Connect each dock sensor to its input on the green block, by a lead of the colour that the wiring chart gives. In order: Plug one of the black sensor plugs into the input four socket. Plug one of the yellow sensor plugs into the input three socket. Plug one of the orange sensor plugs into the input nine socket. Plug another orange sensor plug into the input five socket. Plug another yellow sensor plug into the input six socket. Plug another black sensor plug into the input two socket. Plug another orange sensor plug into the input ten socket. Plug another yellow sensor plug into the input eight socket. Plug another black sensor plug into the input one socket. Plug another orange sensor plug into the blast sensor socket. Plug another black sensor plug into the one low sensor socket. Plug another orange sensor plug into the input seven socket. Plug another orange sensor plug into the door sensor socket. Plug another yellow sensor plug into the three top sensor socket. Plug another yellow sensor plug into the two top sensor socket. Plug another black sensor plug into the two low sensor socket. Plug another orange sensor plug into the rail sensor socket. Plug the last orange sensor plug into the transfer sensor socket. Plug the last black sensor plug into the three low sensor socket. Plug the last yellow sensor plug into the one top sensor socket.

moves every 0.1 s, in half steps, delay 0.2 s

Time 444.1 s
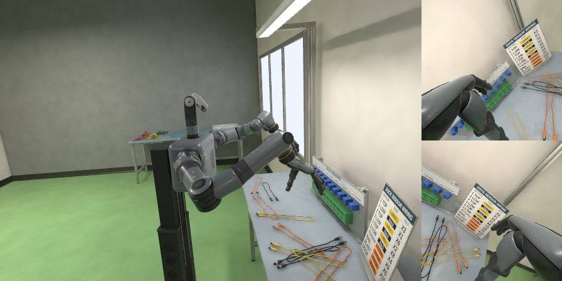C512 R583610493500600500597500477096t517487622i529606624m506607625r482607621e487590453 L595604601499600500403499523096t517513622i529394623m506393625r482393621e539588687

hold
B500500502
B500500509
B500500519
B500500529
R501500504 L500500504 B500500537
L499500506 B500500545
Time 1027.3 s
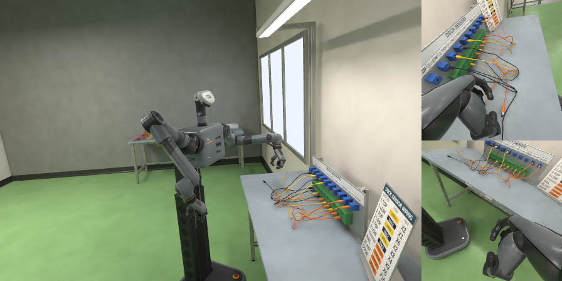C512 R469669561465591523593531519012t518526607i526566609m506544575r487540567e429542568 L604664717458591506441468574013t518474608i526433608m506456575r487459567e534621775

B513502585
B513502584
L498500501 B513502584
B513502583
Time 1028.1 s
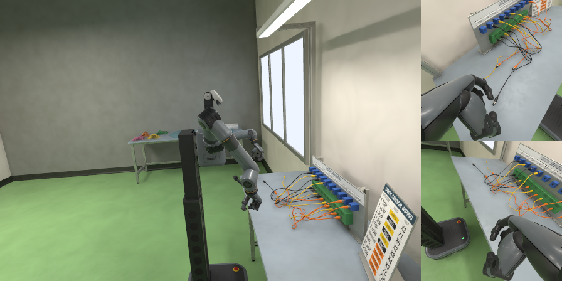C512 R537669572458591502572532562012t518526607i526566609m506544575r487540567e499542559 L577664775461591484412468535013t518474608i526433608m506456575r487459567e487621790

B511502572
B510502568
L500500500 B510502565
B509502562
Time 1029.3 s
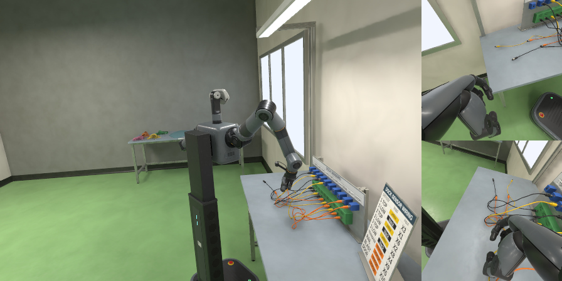C512 R594669619463591479527532591012t518526607i526566609m506544575r487540567e569542588 L520664813475591466407468483013t518474608i526433608m506456575r487459567e436621778

B502502516
R500500497 L503498500 B501502510
L501498498
hold
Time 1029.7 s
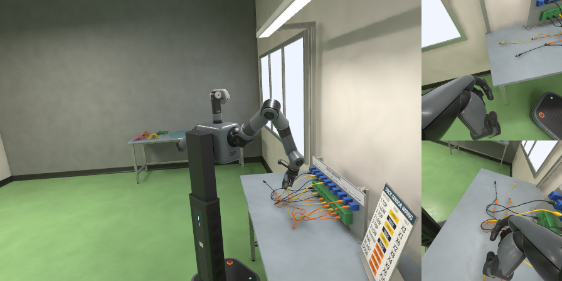C512 R599669627465591477521532592012t518526607i526566609m506544575r487540567e576542594 L513665815478591464408468477013t518474608i526433608m506456575r487459567e430621774

hold
hold
hold
hold
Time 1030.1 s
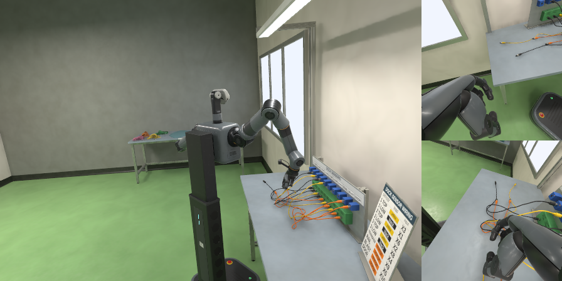C512 R599669627465591477521532593012t518526607i526566609m506544575r487540567e576542594 L512664815478591464408468476013t518474608i526433608m506456575r487459567e430621774

hold
hold
R510494530498514506500 B500500500
R521486560498526513500
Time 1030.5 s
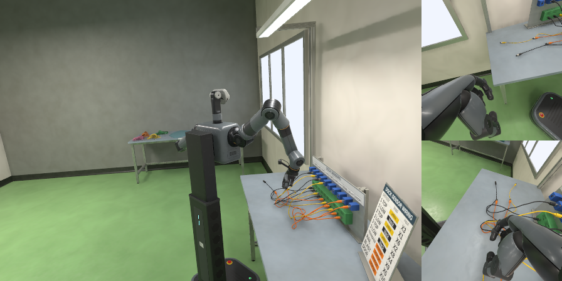C512 R599669628465591477521532593012t518526607i526566609m506544575r487540567e576542594 L511664815478591464408468476013t518474608i526433608m506456575r487459567e430621774

R527484579498532516500
R529482586498532516500
R530482588497532515500
R531482587498532513500
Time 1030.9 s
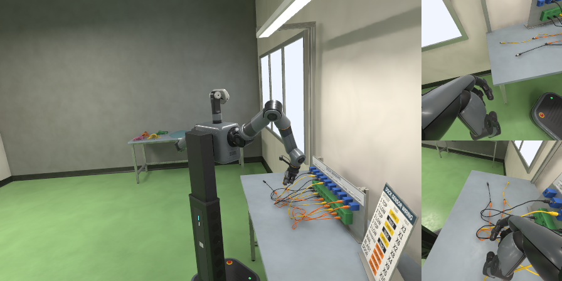C512 R602667638455587482532535588012t518526607i526566609m506544575r487540567e579544595 L511664815478591464408468476013t518474608i526433608m506456575r487459567e429621774

R531484587499534514500
R531486587499534514500
R532488585499536504500 L501500498
R532490585502540494500 L500500500
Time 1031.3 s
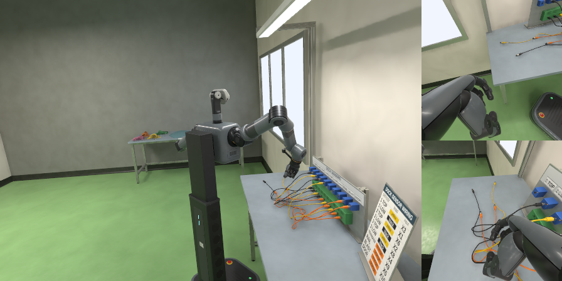C512 R609663658442581492548542577012t518526607i526566609m506544575r487540567e585552593 L511664815478591464408468476013t518474608i526433608m506456575r487459567e430621774

R528492587503544490500
R528494587503544490500
R529496586503544490500
R533502584503544490500
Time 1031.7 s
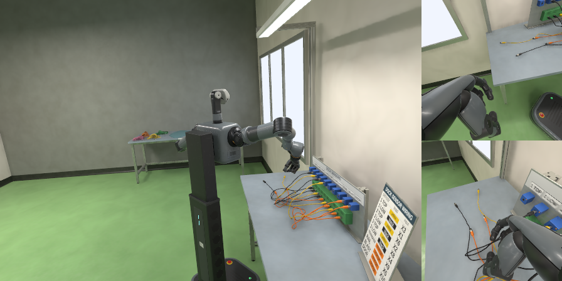C512 R616661677443582508569541560012t518526607i526566609m506544575r487540567e589567589 L511664815478591464408468476013t518474608i526433608m506456575r487459567e430621774

R533514584504544488500
R530528581504544488500
R523550571503542490500
R516570556501542488500
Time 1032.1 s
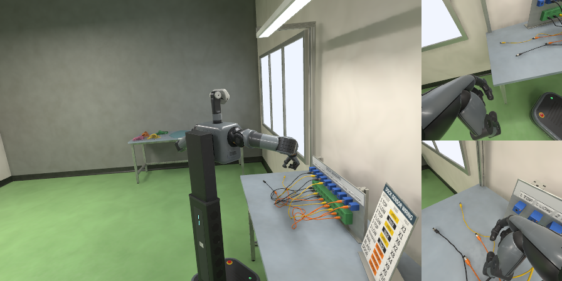C512 R624662696456586527587534534012t518526607i526566609m506544575r487540567e594594590 L511664815478591464408468476013t518474608i526433608m506456575r487459567e430621774

R507584535501542488500
R500592517501542488500
R495600506500544490500
R493600502501540491500e458576534
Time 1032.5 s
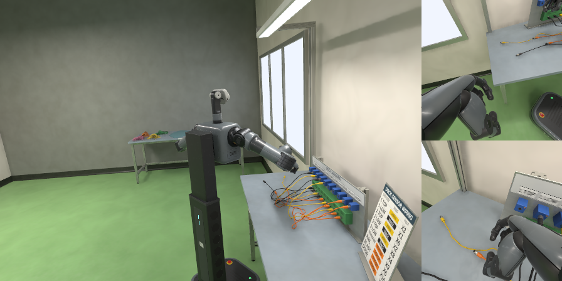C512 R629675709474588539596526505012t518526607i526566609m506544575r487540567e594619600 L511664815478591464408468476013t518474608i526433608m506456575r487459567e430621774

R494592501500524493500e468552526
R496580499e480532517
R496548499e489514509
R497518498e496504502
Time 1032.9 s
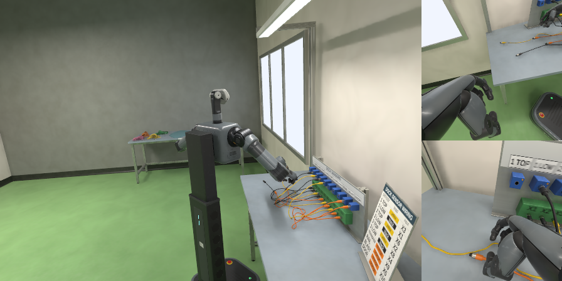C512 R629695710491589545596520479012t518526607i526566609m506544575r487540567e586634607 L511664815478591464408468476013t518474608i526433608m506456575r487459567e430621774

hold
hold
R494516501
R490534500
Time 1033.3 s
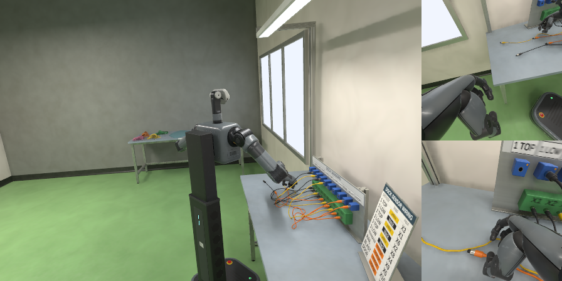C512 R629702710492589545596520479012t518526607i526566609m506544575r487540567e585636608 L511664815478591464408468476013t518474608i526433608m506456575r487459567e430621774

R490542500500498500500
R490542500
R494538498
R497528500
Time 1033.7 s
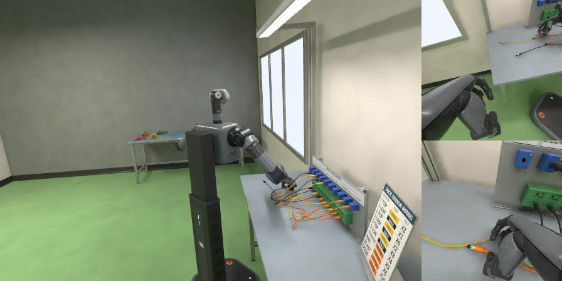C512 R627707710491589544596520480012t518526607i526566609m506544575r487540567e583638609 L511664815478591464408468476013t518474608i526433608m506456575r487459567e430621774

R500516510
R501508518
R501506523i500501502e510504520
R501506523i500502502
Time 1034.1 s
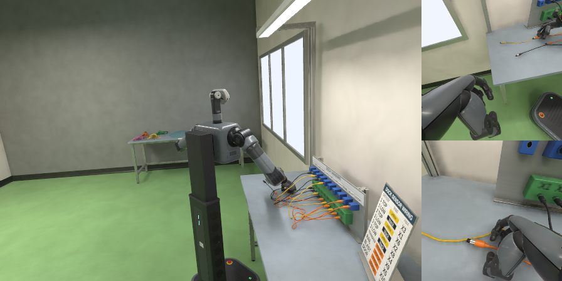C512 R627713711492589545596519480011t518526607i526565607m506544575r487540567e581641611 L511664815478591464408468476013t518474608i526433608m506456575r487459567e430621774

R501506516
Ri500503502
Ri500503503
Ri500503503
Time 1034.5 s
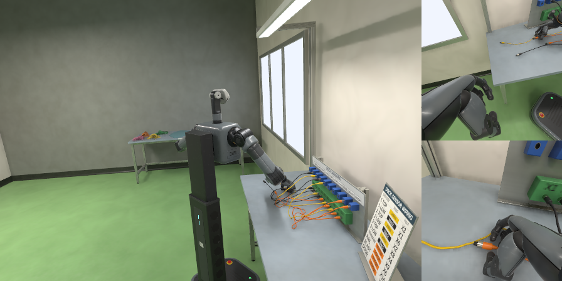C512 R627713715492589544596519480011t518526607i526564608m506544575r487540567e583641615 L511664815478591464408468476013t518474608i526433608m506456575r487459567e430621774

Ri500504503
R500506503500498503500t500503500i500499502
R500502503500492503500t500505500i500496501
R500500503500486503500i500496501
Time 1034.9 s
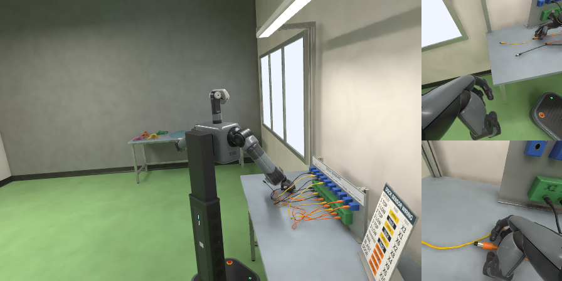C512 R627713715492589545596519480011t518526607i526565608m506544575r487540567e583642615 L511664815478591464408468476013t518474608i526433608m506456575r487459567e430621774

R500500503499488502500t500503500i500495500
R499502502i500495500
Rt500502500i500495500
Rt500498500i500499500
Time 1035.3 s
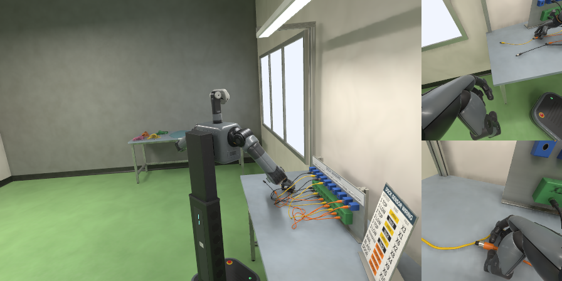C512 R627713715488589544597520487003t518531608i525559609m506544575r487540567e584640614 L511664815478591464408468476013t518474608i526433608m506456575r487459567e430621774

R500502500t500504498i499496497m500500499r500500499
Rt501509496i499492495m500500497r500500497
Rt501512495i499489494
R501496498m500500497r500500497
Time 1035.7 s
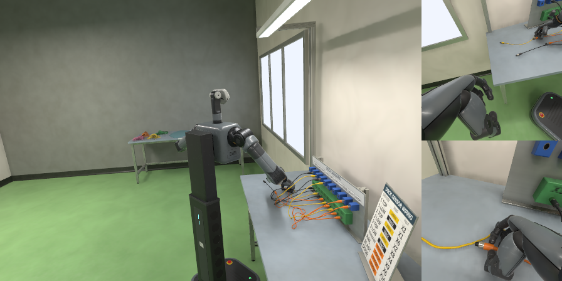C512 R627713715488589543597520487002t517532607i525556608m506544574r487540566e584640614 L511664815478591464408468476013t518474608i526433608m506456575r487459567e430621774

R501476496t502508497i499492496m500500497r500500497
R500450493502504501500t502506498i499494497m500500497r500500497
R500426490500514503500t503505498i500495497m500500497r500500497e511480481
R499410487498522506500m500500497r500500497
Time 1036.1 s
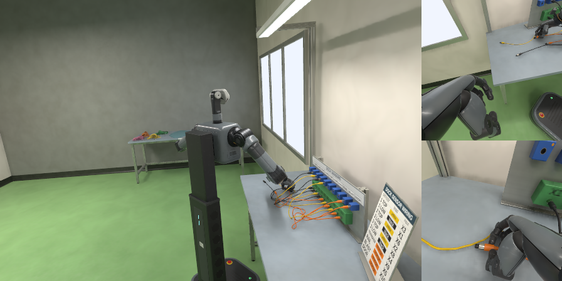C512 R627709715488589544597520487001t516533607i525556609m506544570r487540562e584639613 L511664815478591464408468476013t518474608i526433608m506456575r487459567e430621774

R499402484497528508500t502507497i499493496m500500497
R498400479497530508500t502508497i499492495m500500497r500501498
R500402466497532508500t502509496i499491494m500500497r500501498e508484486
R500408453499532509500t502510496i499490494m500501498e505480479
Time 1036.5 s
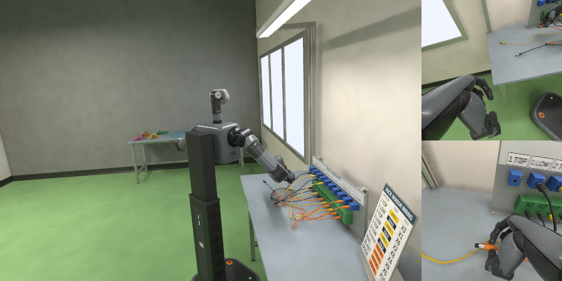C512 R627690712492589545592524470001t517533607i525556609m506544566r487541559e586636610 L511664815478591464408468476013t518474608i526433608m506456575r487459567e430621774

R498422434499532509500t503511495i499489493r500501499
R500438418499532509500m500501499
R500454406499532509500t503512495i499488493r500501499
R499466400500532510500
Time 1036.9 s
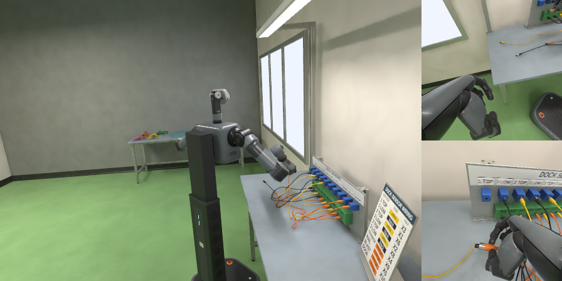C512 R627671700498589546581529448001t516533607i525555609m506545564r487542557e586632605 L511664815478591464408468476013t518474608i526433608m506456575r487459567e430621774

R500478398501532508500e452472437
R501486394501532508500e443470439
R501490394501532508500
R501492394501532508500
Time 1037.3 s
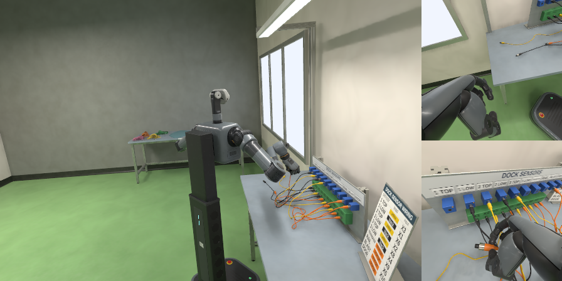C512 R627665678503588547564534431001t516533607i525555609m506545563r486543556e577627592 L511664815478591464408468476013t518474608i526433608m506456575r487459567e430621774

R501494394502532507500
R501494394502532507500
R501494394502532507500
R501496394502534507500
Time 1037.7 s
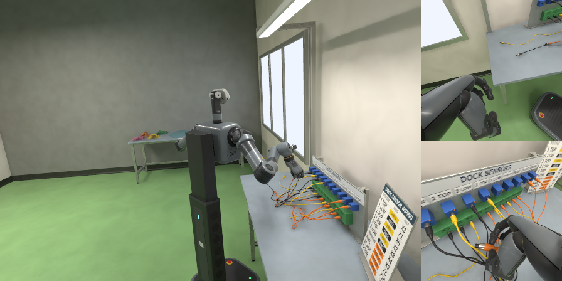C512 R627663655509587548544540420001t516533607i525555609m506545563r486543556e561623581 L511664815478591464408468476013t518474608i526433608m506456575r487459567e430621774

R501498394504534505500
R500498391504532505500
R499500393505532506500e442498498
R499500396506532505500e450498501
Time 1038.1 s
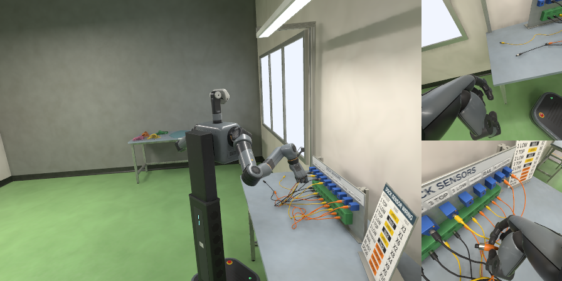C512 R628662632517586548522544413001t516533607i525555609m506545563r486543556e544624578 L511664815478591464408468476013t518474608i526433608m506456575r487459567e430621774

R502500395505532504500t504511496i499489493e460500503
R507502396505532504500t504509497i499491494e472502504
R513508398506532505500t503505498i499494496e486506505
R523512403508532503500e504508505
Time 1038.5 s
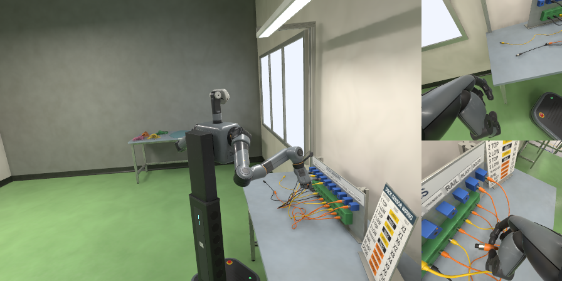C512 R628662609525585547499549413001t516533607i525555609m506545563r486543556e532624578 L511664815478591464408468476013t518474608i526433608m506456575r487459567e430621774

R544522426506530502500t502506498i499493496
R561530450506530502500t502508497i499492495
R566530477504524501500t502509496i499491494
R561524495502518501500t503510496i499490494
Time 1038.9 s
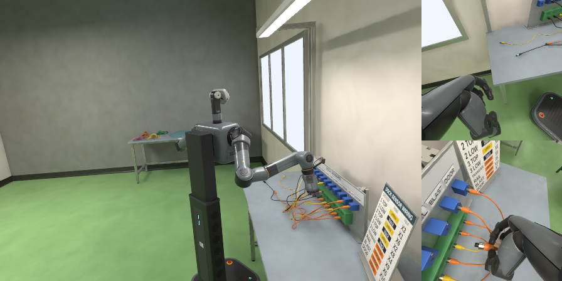C512 R635665591534583545478554419001t517532608i525555609m506545563r486543556e534626579 L511664815478591464408468476013t518474608i526433608m506456575r487459567e430621774

R549512501500510500500t503512495i499489492
R534504500t503513495i499488492
R518500499t503511496i499489493
Rt502507497i499492495
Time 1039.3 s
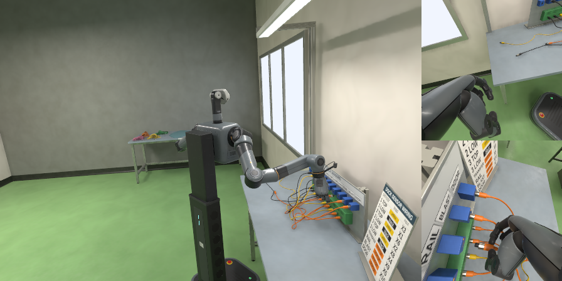C512 R648670589538582543468555423001t517533607i525555609m506545563r486543556e546629581 L512664815478591464408468476013t518474608i526433608m506456575r487459567e430621774

Rt502505498i499493496
hold
hold
R509504501500492503500
R516506502501486506500
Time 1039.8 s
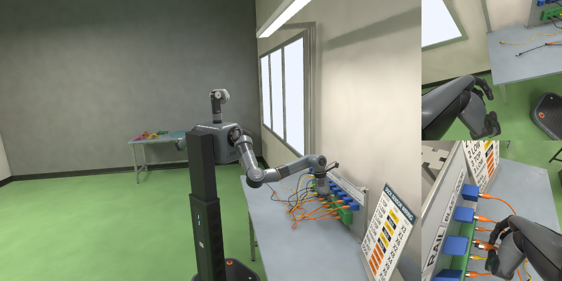C512 R649670589538582543468555423001t517532608i525555609m506545563r486543556e549629582 L511664815478591464408468476013t518474608i526433608m506456575r487459567e430621774

R517504500500490503500t501507498i499494497
R514502498
R513500499
R513500499
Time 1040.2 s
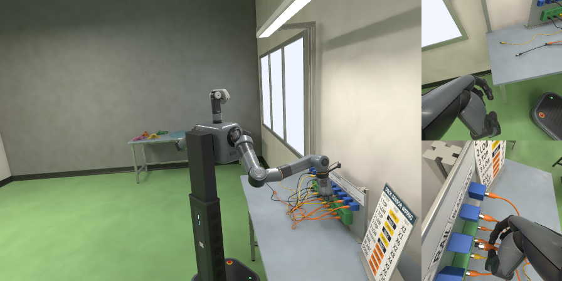C512 R651671589533583545472555421001t517532608i525555609m506545563r486543556e552628581 L511664815478591464408468476013t518474608i526433608m506456575r487459567e430621774

hold
Rt502508497i499492496
Rt502509496i499491495
R504500501t503510496i499489494
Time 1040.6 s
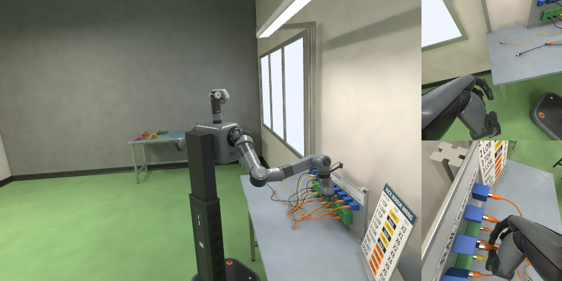C512 R653671589533583545472554421001t516533608i525556610m506545563r486543556e554628582 L511664815478591464408468476013t518474608i526433608m506456575r487459567e430621774

R504498501t504513494i499486492r500500501
R504496501499498494500t505520489i499481486m500500501e496494495
R505494504500498490500t505523487i498479483
R508492506499500487500i498478483
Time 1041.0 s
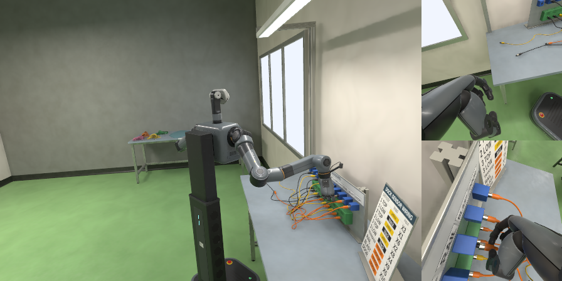C512 R653671589534583545472554421000t515533608i525555610m506545563r486543556e554628582 L511664815478591464408468476013t518474608i526433608m506456575r487459567e430621774

R511492508499500487500t506523487m500500499
R516490512501500486500
R519490511500498483500
R520490510499498487500
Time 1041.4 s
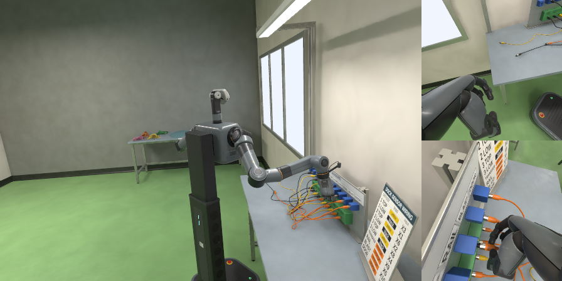C512 R654670589539580545476556421000t514535608i525556611m506545564r486543557e551628581 L511664815478591464408468476013t518474608i526433608m506456575r487459567e430621774

R522490511
hold
R517492510 L502502504
hold
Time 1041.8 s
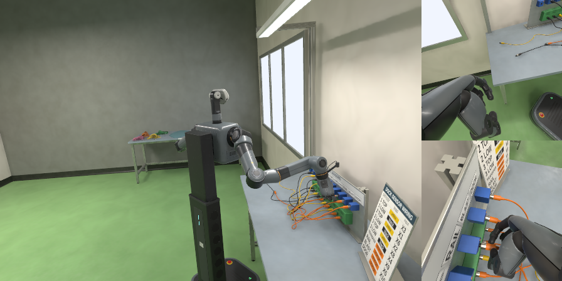C512 R655670589544578545479557421000t513537607i525557611m506545563r486543557e549629582 L511664814478591464408468476013t518474608i526433608m506456575r487459567e430621774

L500502503
hold
L503502502
R509492509t506516491i499480486
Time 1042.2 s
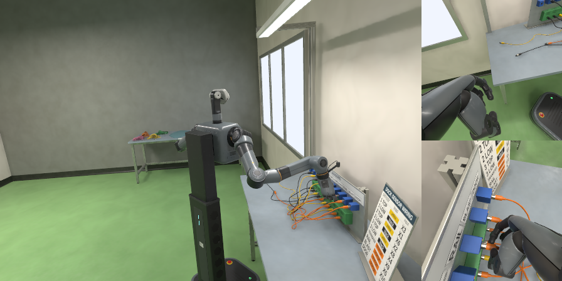C512 R656670589545578544479557421000t513537607i525558612m506545563r486543557e550629582 L511664815478591464408468476013t518474608i526433608m506456575r487459567e430621774

R505496504t502506497i499492496
R502500501t500499500i500501500
R500500503
R499500502t500498500i500502500
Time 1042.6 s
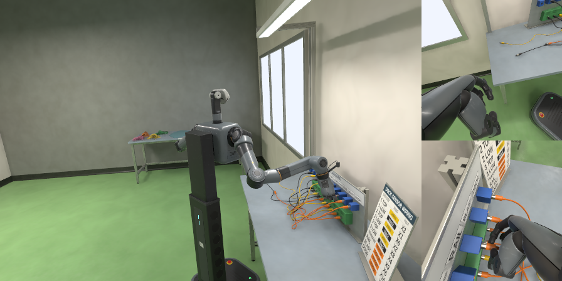C512 R656670589545577545480558421000t513536607i525558612m506545563r486543557e550629582 L511664815478591464408468476013t518474608i526433608m506456575r487459567e430621774

R489494495t500497500i500502500 L503500500
R476484492t501494500i501506499m500500502r500499501 L503500500
R461466496500498500500t502491501i501509498m500499506r500499505 L503500500
R449456505498494499500t503494500i501505498m500500506r500499505
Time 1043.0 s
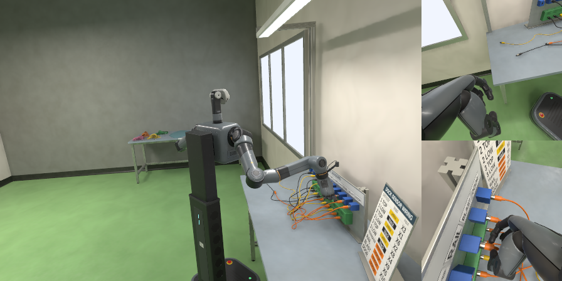C512 R655669589545577545481558420003t513533607i525561612m506545563r486543557e548629582 L511664815478591464408468476013t518474608i526433608m506456575r487459567e429621774

R433462523496484499500m500500506r500499506e441482486
R423474541492474501500t502500500i500499499m500500505r500499505
R439484570492468501500t501500500m500499505
R464492593493468500500t501500500 L497500500
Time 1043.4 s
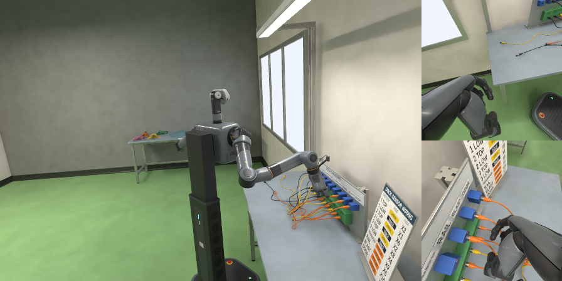C512 R642661592542578547488556418013t516527607i526567610m506545571r487541564e538627580 L512664815478591464408468476013t518474608i526433608m506456575r487459567e430621774

R484498607491468499500i500499500r500500501e508492496
R493500609491468499500e526490492
R498500608491468499500e540494492
R501500607494468498500e552498496
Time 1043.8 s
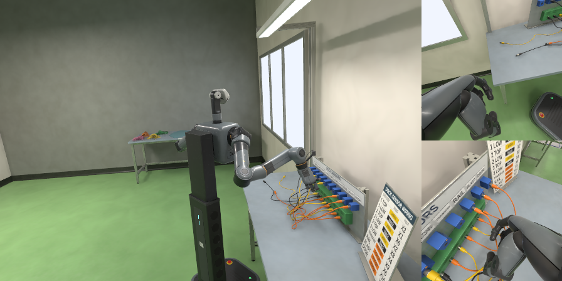C512 R634659612531581550509549414012t517527607i526566609m506544575r487540566e532625579 L511664815478591464408468476013t518474608i526433608m506456575r487459567e430621774

R499500606494468498500e557498500
R497502606494468495500e560498502
R491504607494468495500e561498505
R483508604494470495500e561498508
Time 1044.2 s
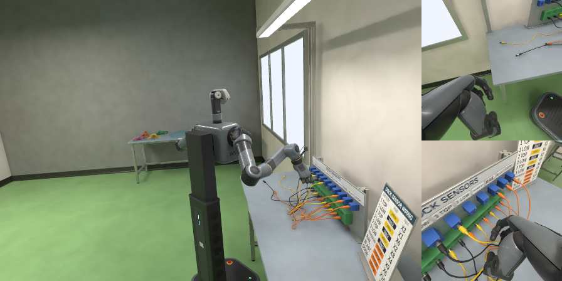C512 R634660635520584551530544415012t517527607i526566609m506544575r487540566e543624578 L511664815478591464408468476013t518474608i526433608m506456575r487459567e430621774

R476510601495470494500e559498511
R470514599495468494500e546522526
R460518595495468494500e514566552
R452522593496468495500e498574558
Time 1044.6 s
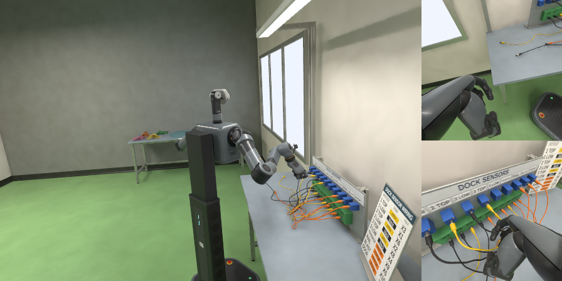C512 R629662658512586550551537423012t517527607i526566609m506544575r487540566e557623580 L512665815478591464408468476013t518474608i526433608m506456575r487459567e430621774

R442526586498468493500e493552547 L499500502
R437530580496470492500
R437538576498470493500
R443548572498468493500
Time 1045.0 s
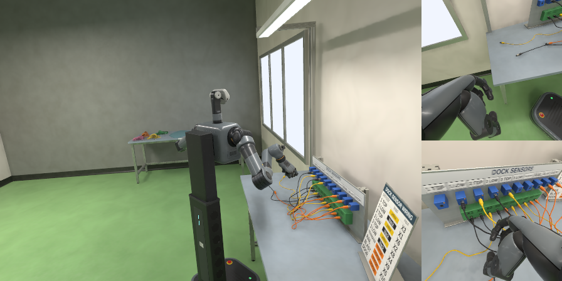C512 R618667678505587548570532436012t517527607i526566609m506544575r487540566e559636590 L511664815478591464408468476013t518474608i526433608m506456575r487459567e430621774

R450562565498468493500
R460576558499470492500e511508513
R475590544500470493500e509500504
R489598529500470493500e507498500
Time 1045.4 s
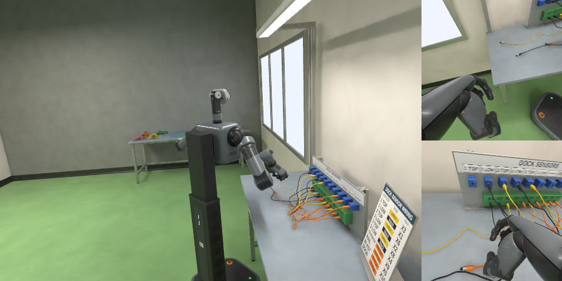C512 R606678693499589546585525453012t517527607i526566609m506544575r487540566e562640595 L511664815478591464408468476013t518474608i526433608m506456575r487459567e430621774

R498592516502476494500e504500501
R503576510501482496500
R502544504
hold
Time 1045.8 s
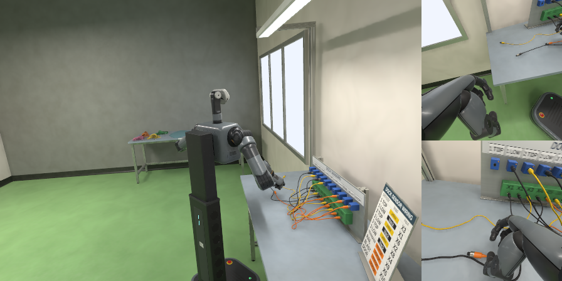C512 R603698699495589545594520471012t517527607i526566609m506544575r487540566e564640597 L511664815478591464408468476013t518474608i526433608m506456575r487459567e430621774

hold
hold
hold
hold
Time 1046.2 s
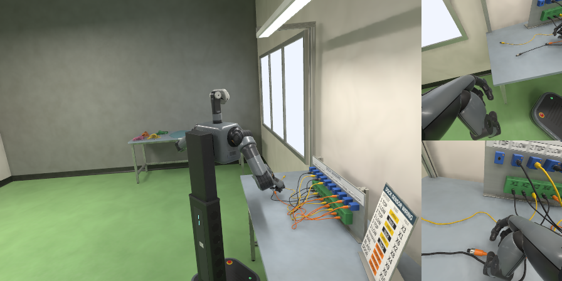C512 R603702700494589545594520473012t517527607i526566609m506544575r487540566e564641597 L511664815478591464408468476013t518474608i526433608m506456575r487459567e430621774

R503500500
R503500500
hold
hold
R497516500500494500500
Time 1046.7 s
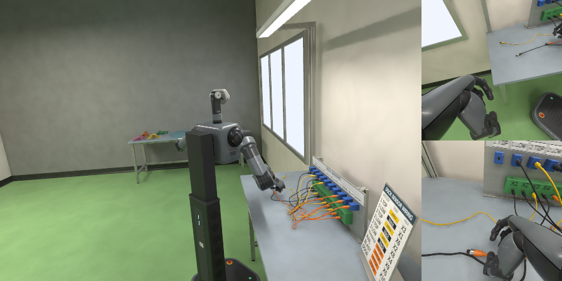C512 R603702699494589545594520473012t517527607i526566609m506544575r487540566e564641597 L511664815478591464408468476013t518474608i526433608m506456575r487459567e430621774

R494532501500490500500
R494538501500492500500
R497538500500494500500
R497534500e501504506
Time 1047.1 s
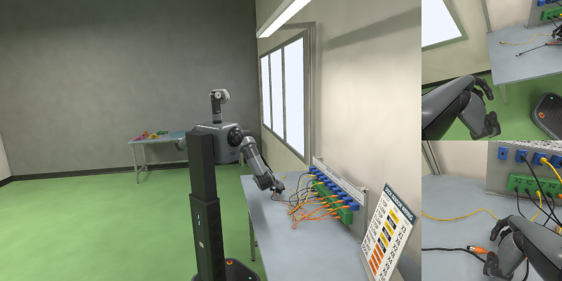C512 R603706700492589545595520477012t517527607i526566609m506544575r487540566e564641597 L511664815478591464408468476013t518474608i526433608m506456575r487459567e430621774

R499528502e501504506
R500516510e502508511
R500506517
R501504523
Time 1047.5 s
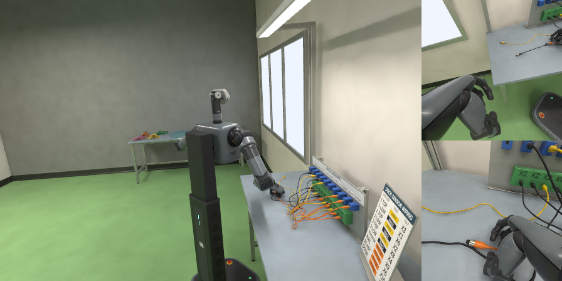C512 R603713700492589545596519480011t517527607i526565608m506544575r487540566e563642599 L511664815478591464408468476013t518474608i526433608m506456575r487459567e430621774

R502504524i500502502
R501504516i500503502
hold
hold
